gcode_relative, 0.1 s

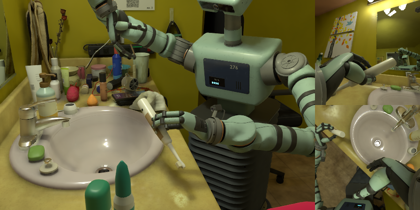R 525 -130 287, -59 70 -40, 31 -26 -91, 74, tips 13 -4 105, 18 82 105, 3 82 105. L 685 59 132, 32 -91 -26, -74 -7 -67, 21, tips 12 -24 105, 19 -58 104, 2 -57 104. Camera 1210 428 428, -76 -54 -36, -58 81 0

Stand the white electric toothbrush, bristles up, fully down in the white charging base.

T1 G91 G1 X0.3 Y7.2 Z-1.6 A1.5 B2.8 C-1.9 S74.1
T2 G91 G1 X-4.6 Y-4.1 Z5.7 A-1.0 B-2.8 C-2.6 S6.0
